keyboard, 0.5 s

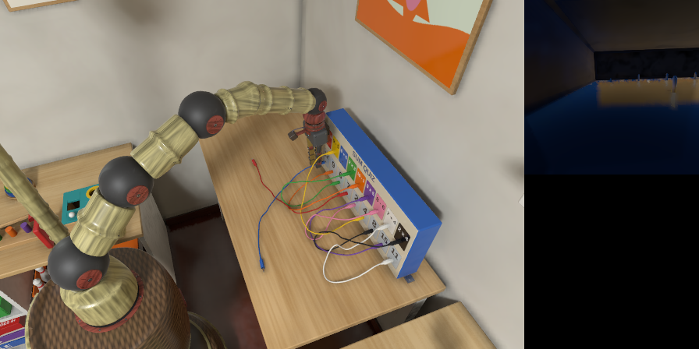R 150 926 934, 10 99 4, 33 0 -94, 11. Camera 989, -4 72 69, 100 6 0

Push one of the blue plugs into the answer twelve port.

> d3 r2 w1 i1 l2 x11
